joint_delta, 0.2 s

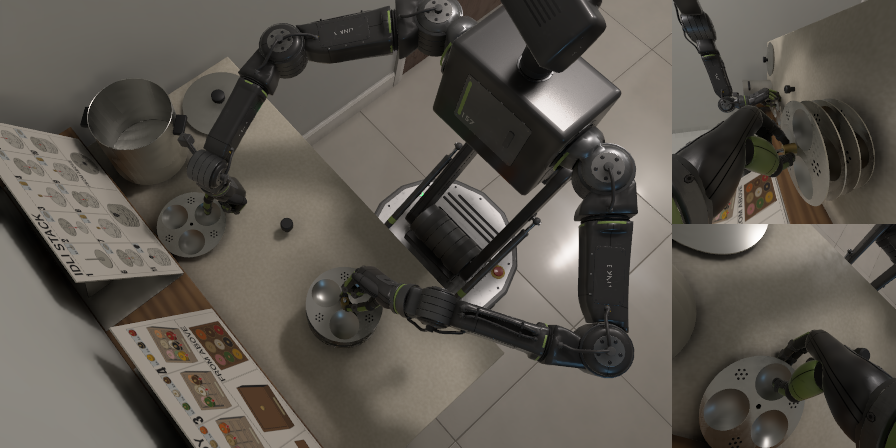R joints 80 38 -93 59 -91 84 27, 584 -330 25, 51 -6 -86, -85 6 -52, 20, tips 15 30 124, 24 64 125, 6 64 126, -10 40 66, -21 38 59. L joints 71 47 -82 108 86 -34 -70, 510 56 121, 66 -23 -72, 32 95 -1, 5, tips 15 -33 124, 16 -60 125, 7 -45 63, -10 -43 56, -22 -42 51. Torso joints 419. Base. Camera 761 267 1349, -26 -27 -93, -76 65 2

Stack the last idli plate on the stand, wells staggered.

R500500500500500500500496t500505500i500501500m500494500l500500500 L500501500500500500500495t501494499i501505499m500500500r500500500l501501500 B500500500
